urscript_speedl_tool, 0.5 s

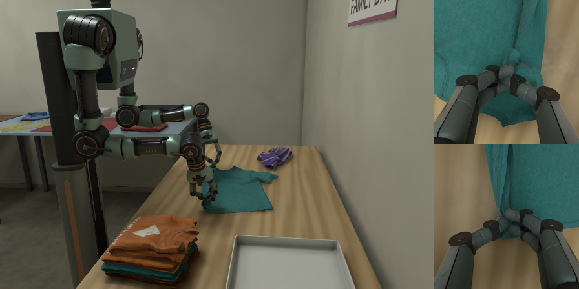R -53 521 1110, 16 94 31, 99 -16 -2, 0, tips 0 -6 142, 12 6 144, -12 8 145. L -29 486 1384, 20 93 -32, -98 20 -5, 0, tips 0 0 141, 12 2 142, -12 -1 143. Base. Camera 565, -1 28 96, 100 3 0

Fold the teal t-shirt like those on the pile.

speedl(in_tool([-0.004, 0.013, 0.013, 0.01, -0.03, 0.02]), a=5) # right
rq_move(255) # right
set_thumb([0.000, 0.000, 0.000]) # right
set_index([0.000, 0.000, 0.000]) # right
set_middle([0.000, 0.000, 0.000]) # right
speedl(in_tool([-0.015, -0.058, 0.056, 0.00, -0.03, -0.03]), a=5) # left
rq_move(255) # left
set_thumb([0.000, 0.000, 0.000]) # left
set_index([0.000, 0.000, 0.000]) # left
set_middle([0.000, 0.000, 0.000]) # left
set_base([0.000, 0.000, 0.000])
